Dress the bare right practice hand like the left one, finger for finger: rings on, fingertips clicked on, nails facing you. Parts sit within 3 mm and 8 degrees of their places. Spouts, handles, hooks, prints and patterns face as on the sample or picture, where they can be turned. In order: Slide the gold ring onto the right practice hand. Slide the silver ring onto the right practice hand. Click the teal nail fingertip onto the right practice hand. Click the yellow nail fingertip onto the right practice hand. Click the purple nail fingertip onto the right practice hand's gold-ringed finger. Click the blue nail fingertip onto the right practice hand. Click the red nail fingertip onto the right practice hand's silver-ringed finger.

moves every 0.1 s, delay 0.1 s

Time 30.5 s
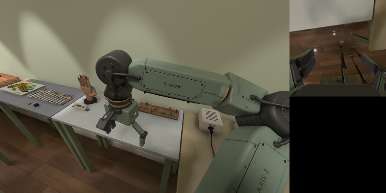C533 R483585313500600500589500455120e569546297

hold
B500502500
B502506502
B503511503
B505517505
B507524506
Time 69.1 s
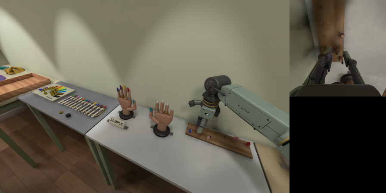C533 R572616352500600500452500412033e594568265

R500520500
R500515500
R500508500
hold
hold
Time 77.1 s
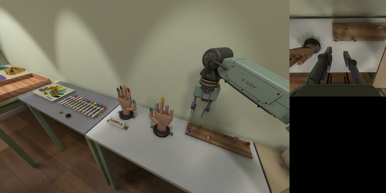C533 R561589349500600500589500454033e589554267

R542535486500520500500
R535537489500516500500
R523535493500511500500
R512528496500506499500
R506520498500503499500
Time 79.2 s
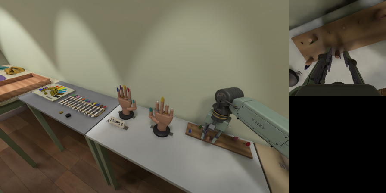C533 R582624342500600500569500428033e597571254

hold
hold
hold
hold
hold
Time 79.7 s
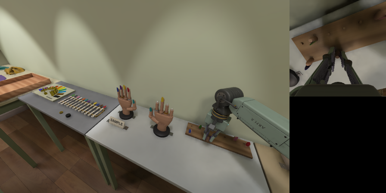C533 R582624343500600500569500428015e597571254

hold
hold
hold
R500494500
R500487500
R500476500
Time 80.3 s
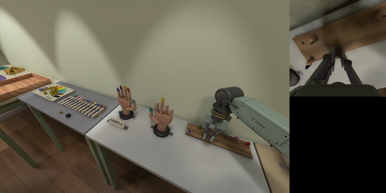C533 R582622343500600500569500428014e597570254

R498468500500501500500
R492460502500507500500
R484458505500515500500
R472461508500525500500
R464464511500533500500
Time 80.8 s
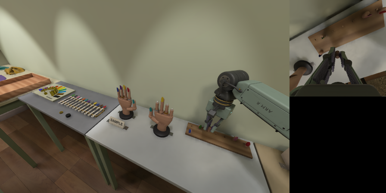C533 R577604344500600500558500419014e594561256

R460467512499536500500
R459467512500537501500
R459468512500537501500e485479521
R459468512500537500500e485483523
R459468513500537500500e485488527
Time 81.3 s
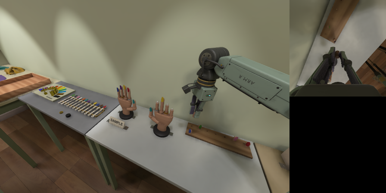C533 R559589349500600500504500400014e587547265

R459468513500537500500e482485526
R458471513500537500500e481488527
R457474513500535500500e480492530
R459484512500529500500e483498529
R465493510500523501500e485496522
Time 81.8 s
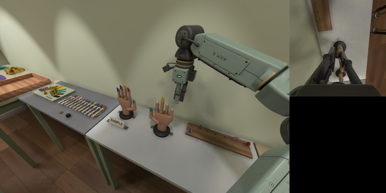C533 R535572356500600500439500420014e577540280

R477503507500514500500
R489508503501506500500
R497508501
hold
hold
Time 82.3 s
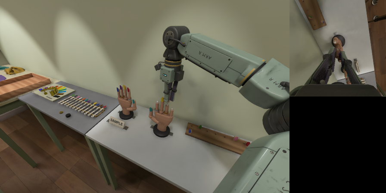C533 R527574359500600500427500432014e573540286

hold
R500504500
R501508500
R501510500
R500510500
R500510500
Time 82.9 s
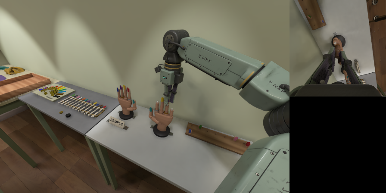C533 R527577359500600500427500432014e574541286

R500511501500499500500
R500512501
R500514501
hold
R500510501
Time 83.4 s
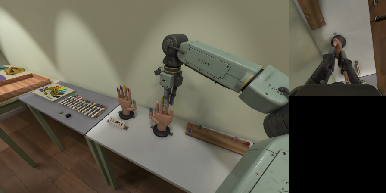C533 R527580359500600501427501431014e575542286

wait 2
R500507501
R500505501
R500502501
R500500501
R500499501
hold
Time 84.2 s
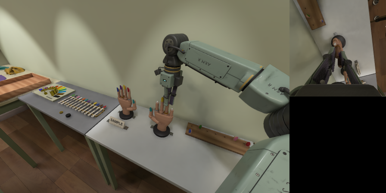C533 R527579358500600500427500431014e575542286

hold
R499499501500500500518
hold
hold
R500499500
hold
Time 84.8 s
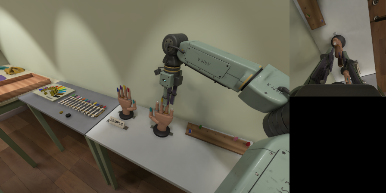C533 R527579359500600500427500431029e575542286

hold
R500497500
R500492500
R501482500
R501473500
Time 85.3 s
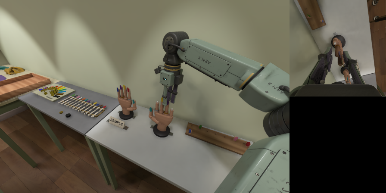C533 R527578358500600500427500431032e574541286

R509472499500501500500
R524480497500502500500
R536498495500504500500
R539520495500505500500
R536536495500506500500
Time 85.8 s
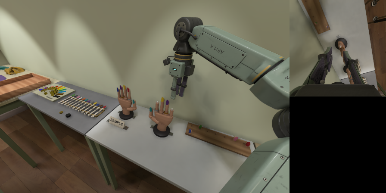C533 R535568358500600500426500433032e575538282

R532544495500506500500
R530544495500506500500
R529545496500506500500
R528545496500506500500
R527546496500506500500
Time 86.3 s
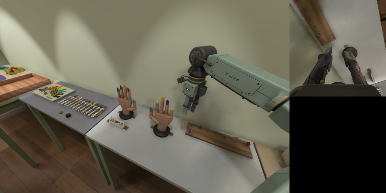C533 R553591355500600500418500442032e585549274

R523542497500505500500
R517538498
R509531499500502500500
R504523499
R501513499
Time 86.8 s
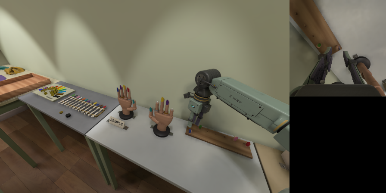C533 R562611354499600500415500448032e591559269

R500505500
hold
hold
hold
R500505500
R500512500
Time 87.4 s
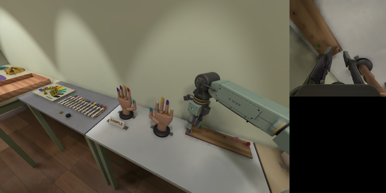C533 R562613354500600500415500448032e591561269

R500520499
R500523499
R500521500
R499515500
R499507500
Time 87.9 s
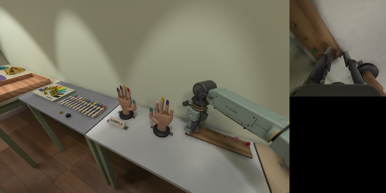C533 R562623354500600500415500448032e592565268

hold
hold
R500500500500500500467
hold
hold
hold
